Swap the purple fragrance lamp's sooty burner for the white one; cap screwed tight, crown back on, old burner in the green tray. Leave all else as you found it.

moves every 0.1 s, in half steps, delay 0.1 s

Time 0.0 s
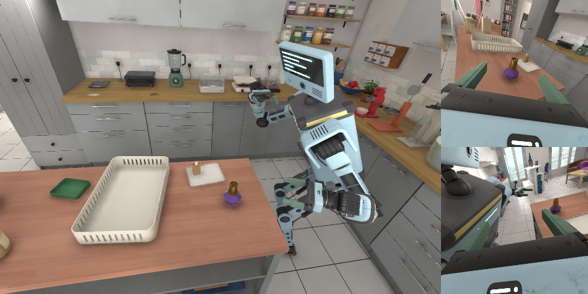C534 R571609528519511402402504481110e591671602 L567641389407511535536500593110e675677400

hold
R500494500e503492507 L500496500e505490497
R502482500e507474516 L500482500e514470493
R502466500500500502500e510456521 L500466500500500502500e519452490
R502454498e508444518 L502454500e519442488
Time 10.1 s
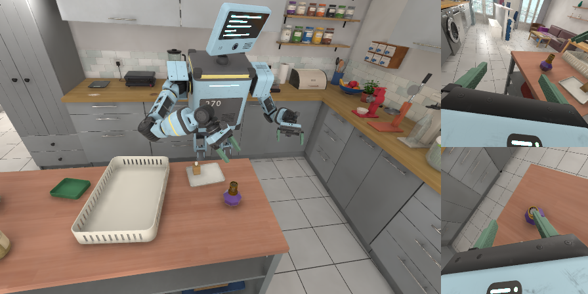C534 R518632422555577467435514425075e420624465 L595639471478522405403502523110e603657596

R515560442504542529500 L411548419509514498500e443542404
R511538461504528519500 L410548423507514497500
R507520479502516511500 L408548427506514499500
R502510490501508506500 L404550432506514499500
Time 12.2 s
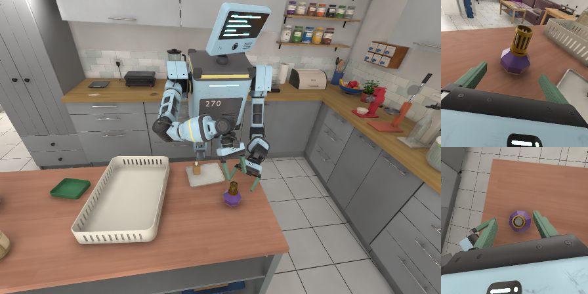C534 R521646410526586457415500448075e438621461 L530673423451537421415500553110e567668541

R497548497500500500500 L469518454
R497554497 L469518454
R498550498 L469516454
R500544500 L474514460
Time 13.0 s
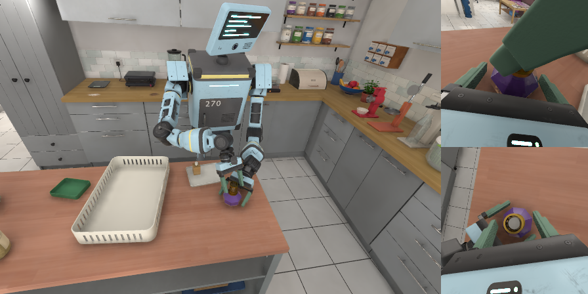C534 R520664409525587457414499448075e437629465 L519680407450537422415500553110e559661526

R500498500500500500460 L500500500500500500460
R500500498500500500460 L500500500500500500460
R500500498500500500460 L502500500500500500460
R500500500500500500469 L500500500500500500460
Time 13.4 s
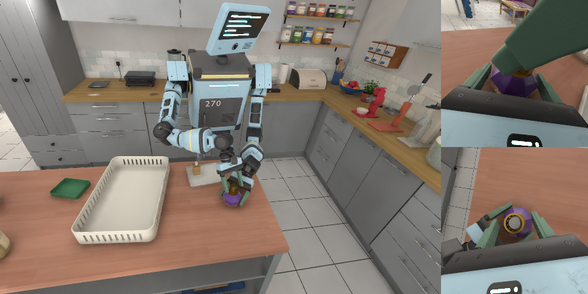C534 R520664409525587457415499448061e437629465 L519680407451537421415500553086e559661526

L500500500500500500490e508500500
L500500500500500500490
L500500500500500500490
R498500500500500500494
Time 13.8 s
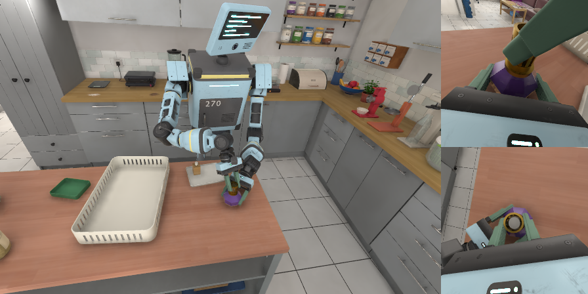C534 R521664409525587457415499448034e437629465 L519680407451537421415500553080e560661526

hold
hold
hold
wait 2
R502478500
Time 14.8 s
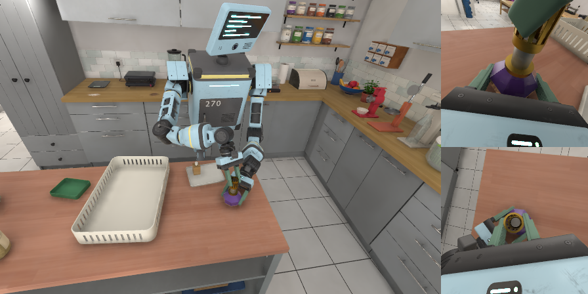C534 R520655409526587457415499448034e437626463 L519680407451537421415500553080e560661526

R477492473500504500500
R463526455500506500500
R453548443500510500500
R448566437500514500500
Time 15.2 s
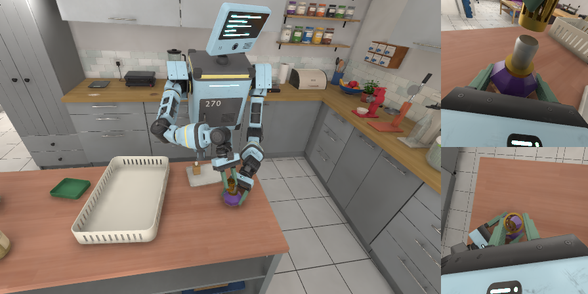C534 R514655402524587456413499451034e436623462 L519680407451537421415500553080e560661526

R448570437500514500500
R454572447500512500500
R463568455498510500500
R477558473
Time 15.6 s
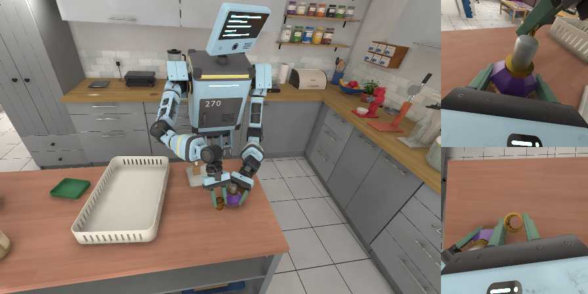C534 R504671389520587455408500460034e434627464 L519680407451537421415500553080e560661526

R490546490
R498530498
R500520500
R500510500
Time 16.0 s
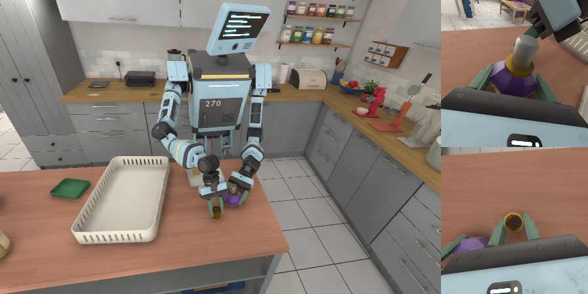C534 R502679387519587454408499461034e435630465 L519680407451537421415500553080e560661526

R500506500
hold
hold
hold
R502500500500500500515
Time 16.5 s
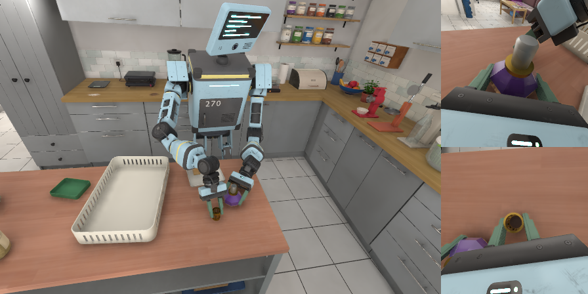C534 R502681387519587454408499461034e435630465 L519680407451537421415500553080e560661526

hold
R500500500
hold
R500488502
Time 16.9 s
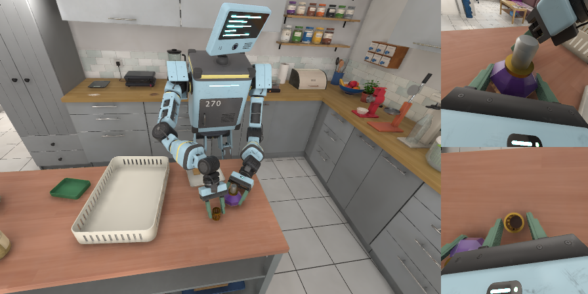C534 R502681387519587454408499461049e436630465 L519680407451537421415500553080e560661526

R500464502
R502446500502504498500
R503444505505512495500
R508452510513528488500
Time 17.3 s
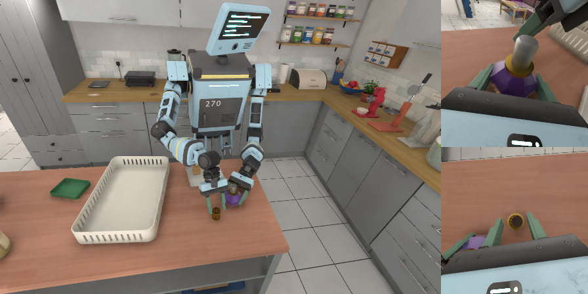C534 R502673387519587454407501463049e435628464 L519680407451537421415500553080e560661526

R513462517525550479500
R519472525532570474500
R521476527535580473500
R522478529534584475500
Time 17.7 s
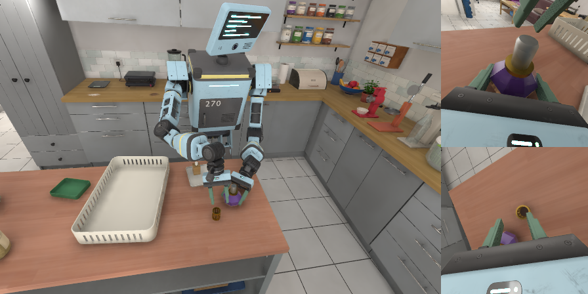C534 R505665392516592464402519506049e439626463 L519680407451537421415500553080e560661526

R522480529533588479500
R524482530532590483500
R524482532532590486500e548478496
R525484534530592492500e542470495
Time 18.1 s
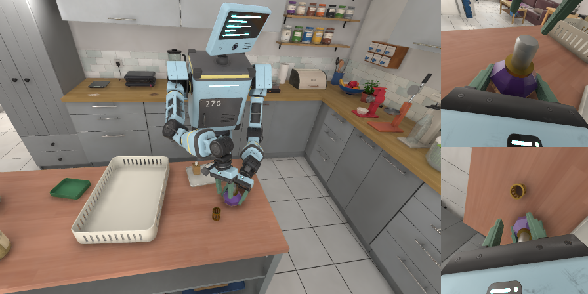C534 R510660398511597479431523569049e449624463 L519680407451537421415500553080e560661526

R526484532528592496500e542468495
R525488534525592499500e540470496
R526488532522590501500e541470499
R524494530518574504500
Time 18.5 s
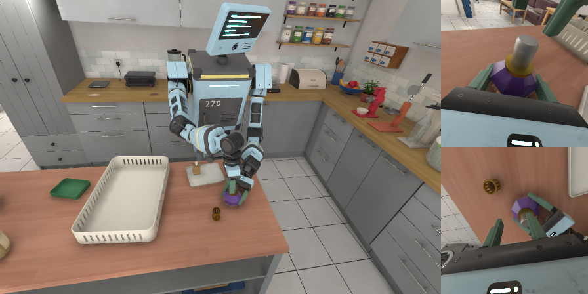C534 R516657406503600493493507599049e458618462 L519680407451537421415500553080e560661526

R521506525511550505500
R515522518505528503500
R507540508
R502544502
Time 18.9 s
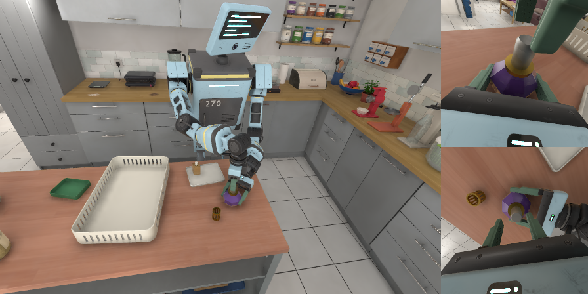C534 R520660410499600500526500597049e465616463 L519680407451537421415500553080e560661526

R498532500
R500518500
R500510500
R500506500
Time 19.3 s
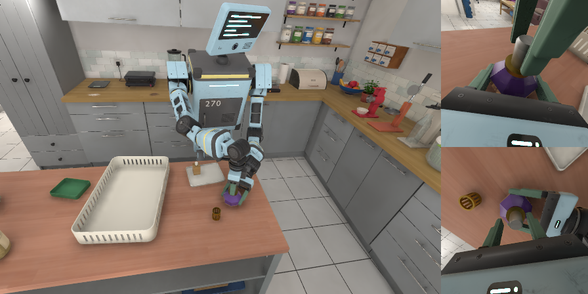C534 R520666411499600500525500597049e465619464 L519680407451537421415500553080e560661526

hold
hold
hold
R500500500500516498460
R500498502500530498460
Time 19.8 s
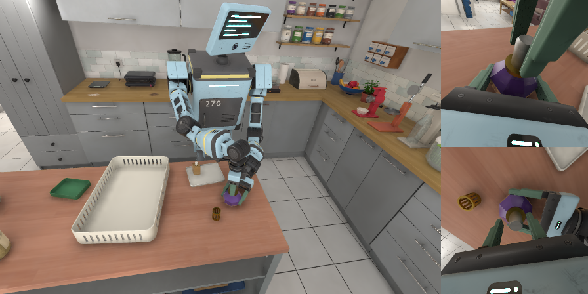C534 R520666410499600500525500597049e465619465 L519680407451537421415500553080e560661526

R500500502500522500460
R500500502500508500469
hold
hold
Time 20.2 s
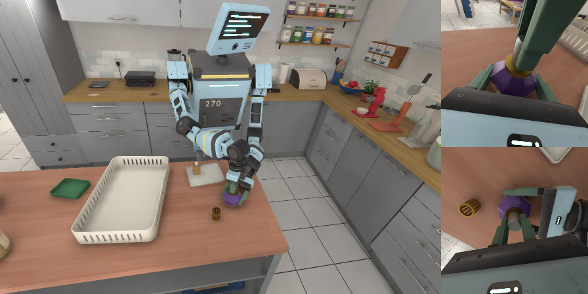C534 R520666411500600500539500592025e465620465 L519680407450537422415500553080e560661526

hold
hold
R498500498500468500500
R498500498500434500500
R500500500500410502500
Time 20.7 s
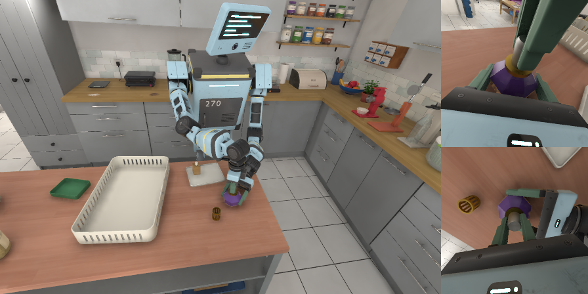C534 R519666411500600500524500597025e465620465 L519680407451538421415500553080e560661526

R500500500498396502500 L502500502
R500500500500390500500
R498500498500390500500
R498500498498392502500
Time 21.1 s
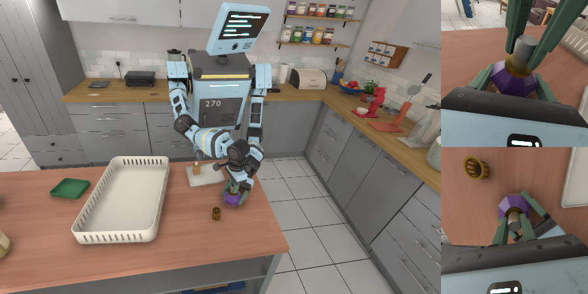C534 R520666411500600501450499586025e463617463 L519680407451537421415500553080e560661526

R498500498498392502500
R498500498498390502500
R498500498498390500500e497496497
R498500498498392500500
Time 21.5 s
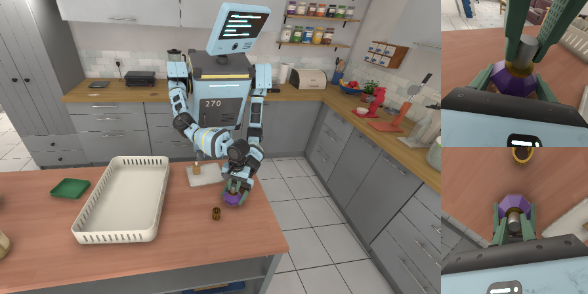C534 R520666411500600501403500522025e462615462 L519680407451537421415500553080e560661526

R500500498498392500500
R500500498498390500500
R500500500498390500500
R498500500498392500500
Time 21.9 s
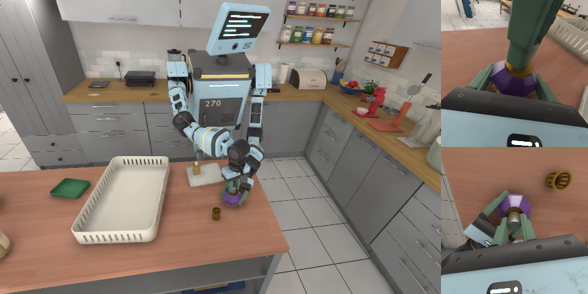C534 R520666411499600501417500444025e462613461 L519680407451537421415500553080e560661526

R500500498498392500500
R500500498498390500500
R500500498498390500500
R500500498498392500500
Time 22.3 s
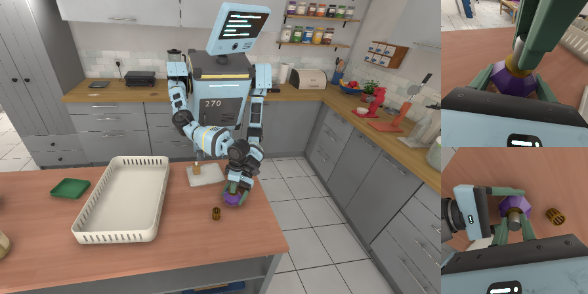C534 R519666411499600501484501401025e461611461 L519680407451537421415500553080e560661526

R500500500498392498500
R500500500498390498500e494502499
R500500498500390500500
R500502498500390500500
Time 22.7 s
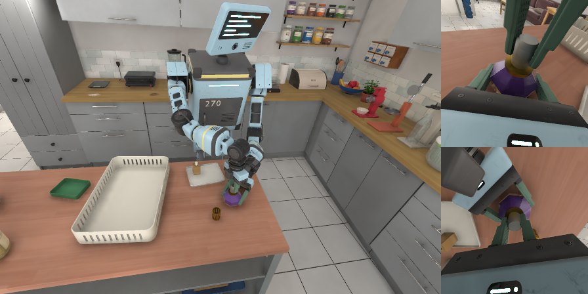C534 R519666411499600500561501421025e460610460 L519680407451537421415500553080e560661526

R500500500500390498500
R500500500500392498500
R500498500500392498500 L500500500500500500500
R500498500500390500500
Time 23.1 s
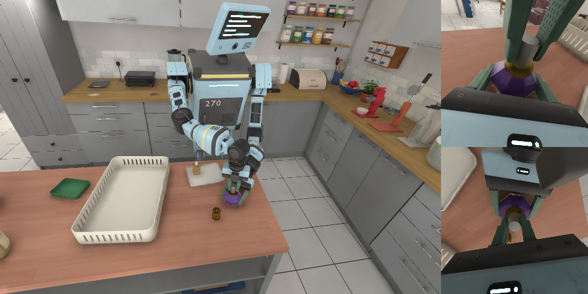C534 R519666411499600500600501490025e460608460 L519680407451538421415500553080e560661526

R500496500500394500500
R500496500500410500500
R500496500500430500500
R500496500500460500500
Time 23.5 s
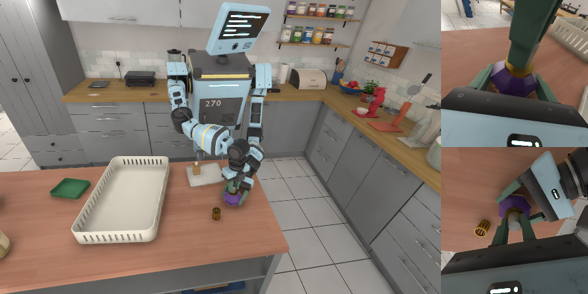C534 R519666411500600500581500558025e460607459 L519680407451538421415500553080e560661526

R500496500500486500500
hold
hold
R500500500500520500512
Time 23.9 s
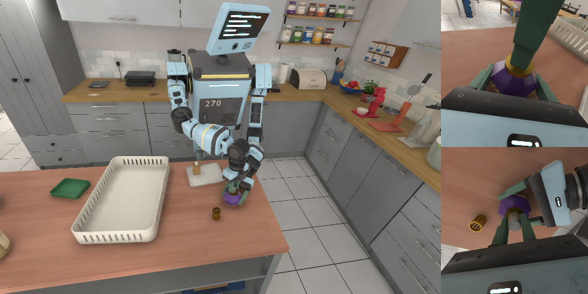C534 R519666411500600500574500567025e459606459 L519679407451538421415500553080e560661526

R500502500500544500500
R500502500500570500500
R500502500500592500500
R500502500500602498500e500514502
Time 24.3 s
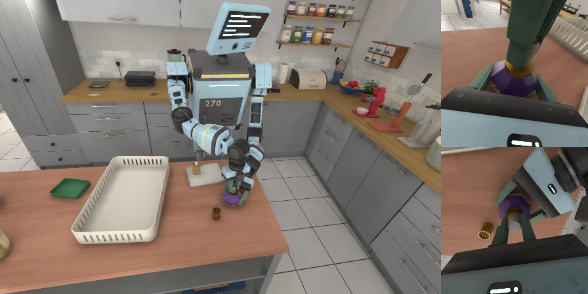C534 R519666411499600500594501534025e460607459 L519680407451537421415500553080e560661526

R500500500500604498500
R500500500500604498500
R500500500500604500500
R500502502502606500500
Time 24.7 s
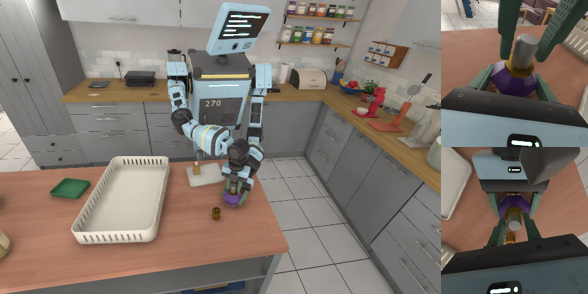C534 R519666411500600500591500458037e460609460 L519680407451537421415500553080e560661526

R500500500500606500500
R500500500500604500500
R500500500500604498500
R500500500500604498500
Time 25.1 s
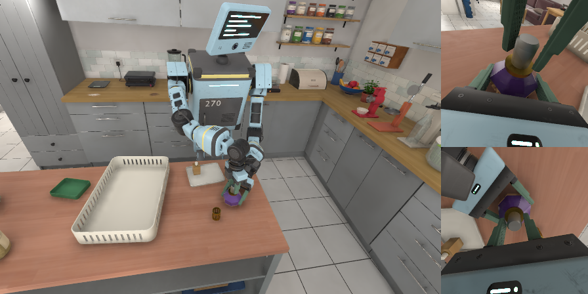C534 R520666411500600500534500406037e460610460 L519680407451537421415500553080e560661526

R498500500500604500500
R500500500500604500500e505512503
R500500500500604500500
R500500500500606500500
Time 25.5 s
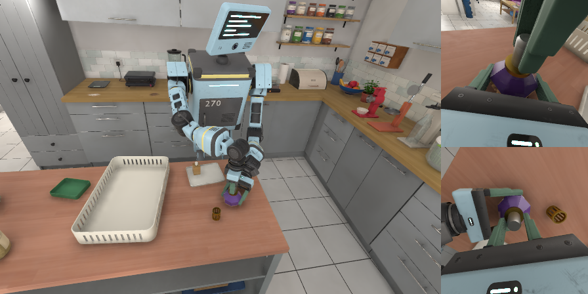C534 R519666411500600500458500409037e461611461 L519680407451537421415500553080e560661526

R500500500500606500500
R500500500500604500500
R500500500500604500500
R502500500500604500500
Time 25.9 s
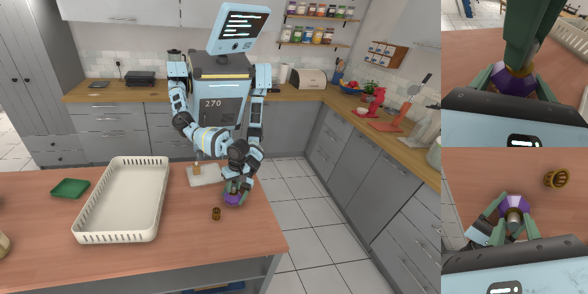C534 R519666411500600500406500466037e461613461 L519680407451537421415500553080e560661526

R502500500500604498500
R500500500500604498500e505514505
R498500500502604500500
R500500500502604500500
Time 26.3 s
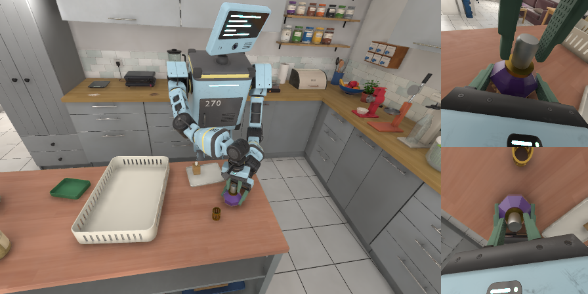C534 R520666411500600500409500542037e462615462 L519680407451537421415500553080e560661526

R500500500500606500500
R500500500500606500500
R500500500500604500500
R500500500500604500500
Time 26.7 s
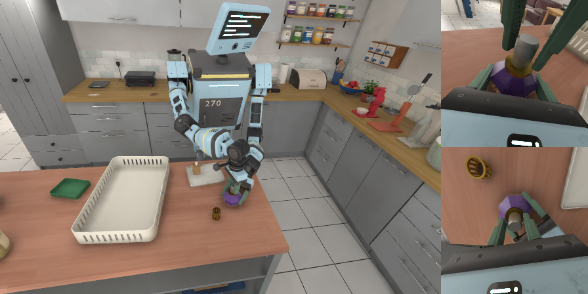C534 R520666411500600500466500594037e463617463 L519680407451537421415500553080e560661526

R498500500500602500500
R500500500500588500500
R500500500500566500463e507512506
R500500500500538500500
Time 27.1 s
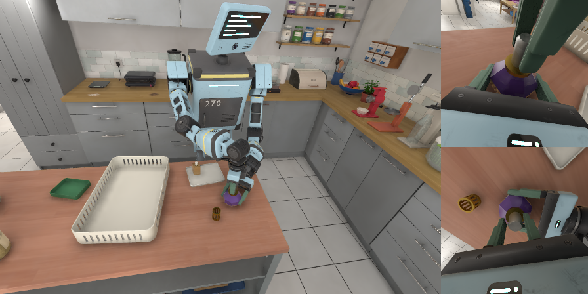C534 R519666411499600500534500594037e464619464 L519680407451537421415500553080e560661526

hold
hold
hold
hold
R498498498500466500500
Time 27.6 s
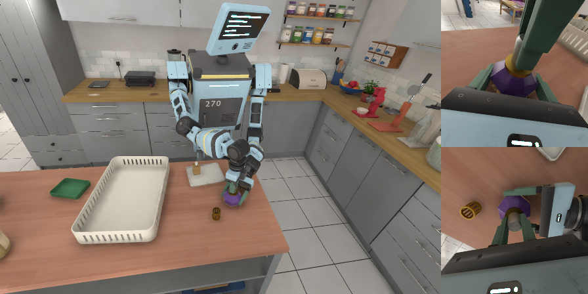C534 R520666411499600500544500590025e465620465 L519680407451537421415500553080e560661526

R500498498500432500500
R500498498498410500500
R500498500498396500500
R500498500498390500500
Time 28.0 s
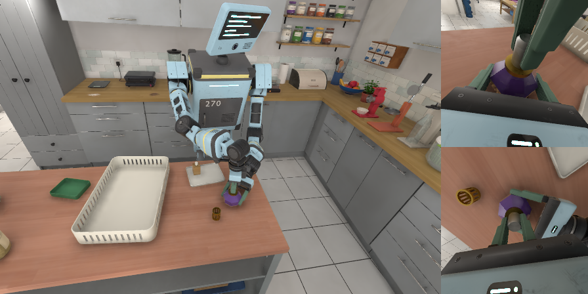C534 R519666411500600500504500600025e464619464 L519680407451538421415500553080e560661526

R500498500500390502500
R500498500500390502500
R500498500498390500500
R500498500498390500500
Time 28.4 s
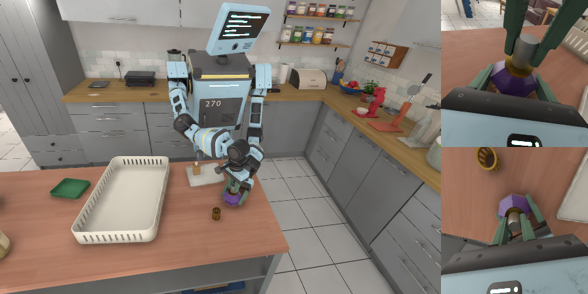C534 R519666411500600501429499571025e463616462 L519680407451537421415500553080e560661526

R500498500498390500500e498494498
R500498500500390500500
R500498500498390502500
R500500500498390502500
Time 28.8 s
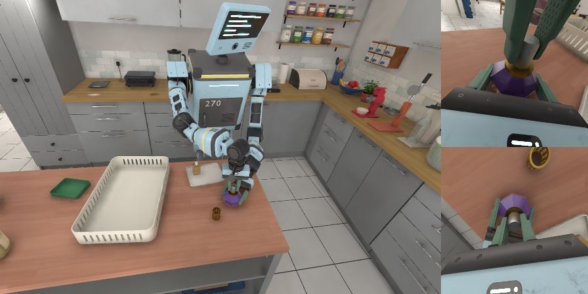C534 R519666411500600501400500496025e462614462 L519680407451537421415500553080e560661526

R498498500500388500500
R498500500500388500500
R500500500498390500500
R500500500498390500500
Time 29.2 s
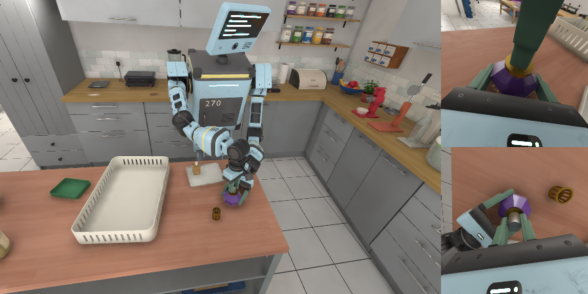C534 R519666411500600501436500423025e461612461 L519680407451537421415500553080e560661526

R500500500498390500500
R500500498500390500500
R500500498500390500500e498500500
R500500500498390500500
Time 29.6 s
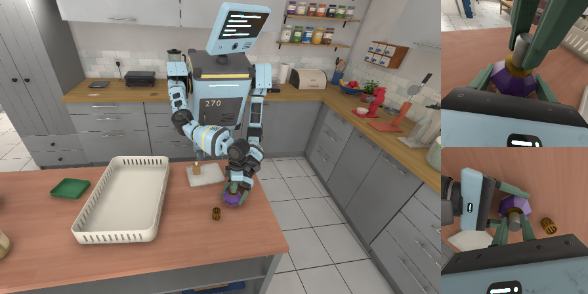C534 R519666411499600501513501401025e461609460 L519680407451537421415500553080e560661526

R498500500498390500500
R498500500500390500500
R500500498500390500500
R500498498500390500500
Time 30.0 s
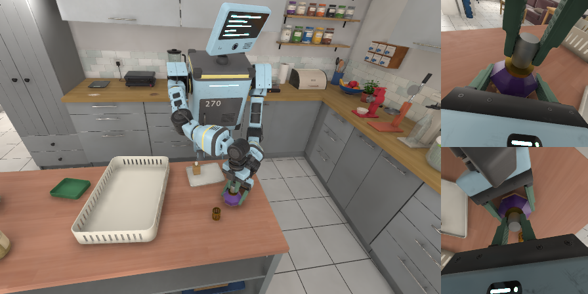C534 R519666411499600500582501442025e460609460 L519680407451537421415500553080e560661526

R500498500500390500500
R500496500500390500500
R500496500500392500500
R500494500500408500500
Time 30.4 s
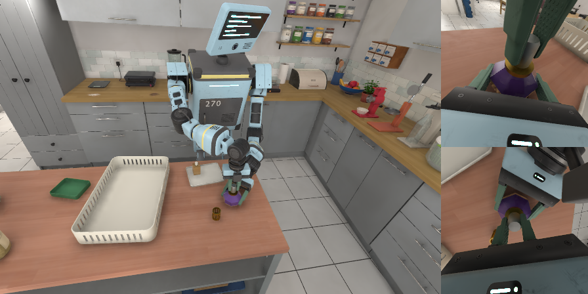C534 R519666411499600500598501520025e460607459 L519680407451538421415500553080e560661526

R500494500500430500500
R500494500500460500500
R500496500500486500500
hold
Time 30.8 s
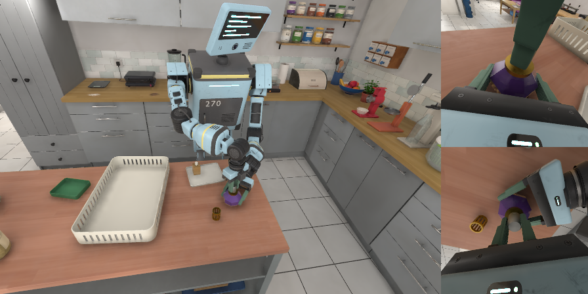C534 R519665411500600500574500567025e459606459 L519679407451538421415500553080e560661526

hold
R500498500500520500512
R500500500500542500500
R500500500500568500500
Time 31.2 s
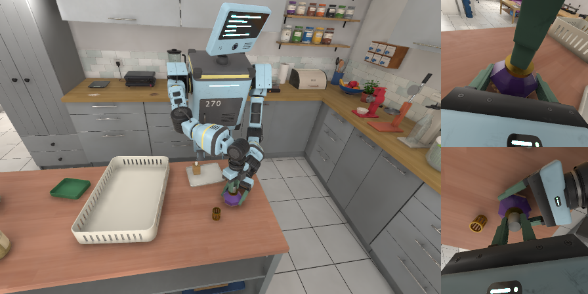C534 R519665411500600500577500563027e459606459 L519680407451538421415500553080e560661526

R500504502500590500500
R500504502500600500500e503514505
R500502500502602500500
R500500500500602498500
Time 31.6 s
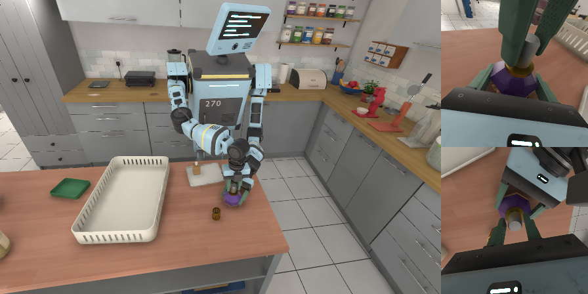C534 R519666411499600500600501507037e459608459 L519680407451537421415500553080e560661526

R500502500500602500500
R498500500500604500500
R502498500500602500500
R500500500500602500500
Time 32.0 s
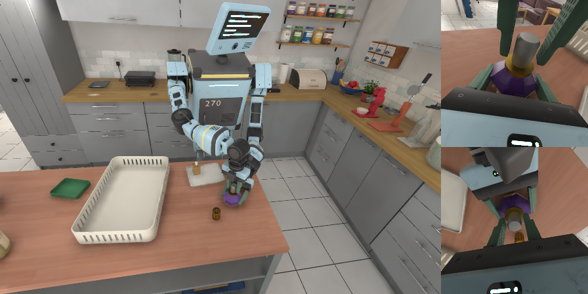C534 R519666411500600500577500436037e460609460 L519680407451537421415500553080e560661526

R500500500500602500500
R500500500500602498500
R500500500500602500500
R498500500500602500500
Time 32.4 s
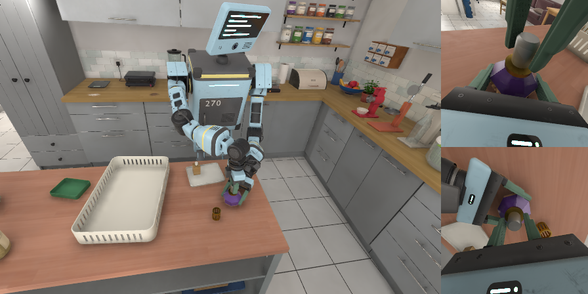C534 R520666411500600500511500401037e460610460 L519680407451537421415500553080e560661526

R500500500500602500500e502514502
R500500498500604500500
R500500500500604500500
R500496500500602500500
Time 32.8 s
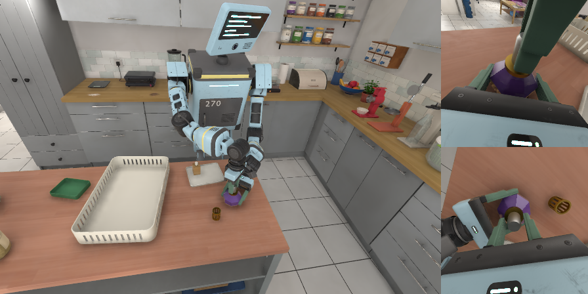C534 R519666411499600500438500421037e461612461 L519680407451537421415500553080e560661526

R500500500500602500500
R502500500500602498500
R500502500500598500500
R498500500500584500500
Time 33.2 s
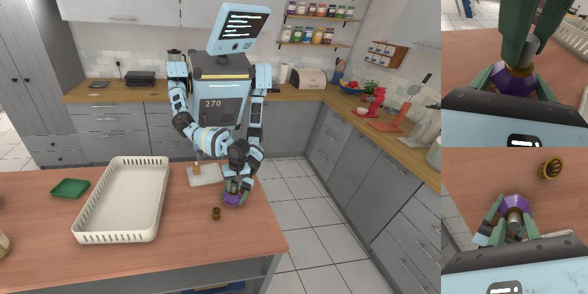C534 R520666411500600500401500486037e461614461 L519680407451537421415500553080e560661526

R500500500500566500463
R500500500500538500500
hold
hold
